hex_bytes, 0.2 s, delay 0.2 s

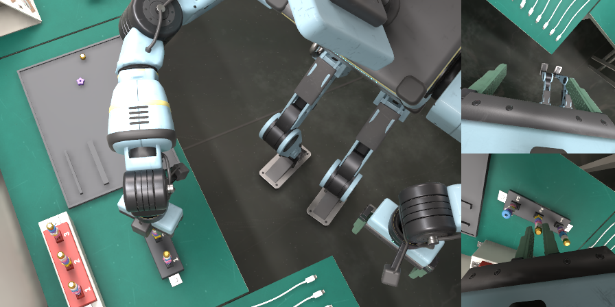R -101 1199 350, 0 100 0, 90 0 -43, 17. L 314 1044 268, 0 100 0, -77 0 64, 110. Base. Camera 2099, 4 92 39, 100 -4 0

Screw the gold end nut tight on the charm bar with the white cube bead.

7F88058007FA8022D5D97800800800800800800000800800800
